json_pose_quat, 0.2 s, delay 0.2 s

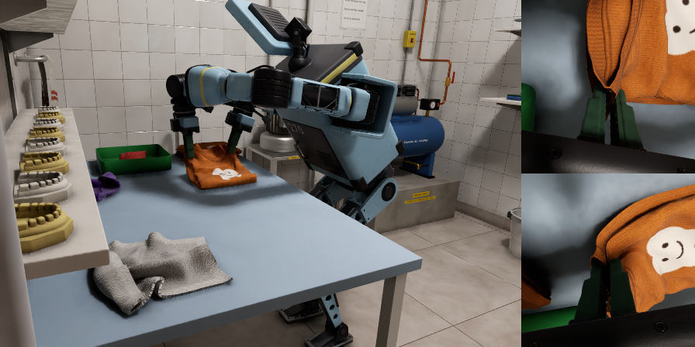R 410 13 838, 34 -1 -94, 1 100 -1, 6. L 552 23 836, -9 1 -100, 0 100 1, 7. Base. Camera 903 1183 1129, -44 -85 -28, -89 45 3
{"right": {"position": [0.410, 0.013, 0.838], "rotation": [0.172, 0.004, 0.985, -0.005], "gripper": 0.006}, "left": {"position": [0.552, 0.023, 0.836], "rotation": [0.043, -0.002, -0.999, -0.004], "gripper": 0.007}, "base": [0.000, 0.000, 0.000]}

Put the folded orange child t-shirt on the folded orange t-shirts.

{"right": {"position": [0.410, 0.012, 0.876], "rotation": [0.172, 0.004, 0.985, -0.006], "gripper": 0.007}, "left": {"position": [0.552, 0.024, 0.875], "rotation": [0.039, -0.002, -0.999, -0.003]}}
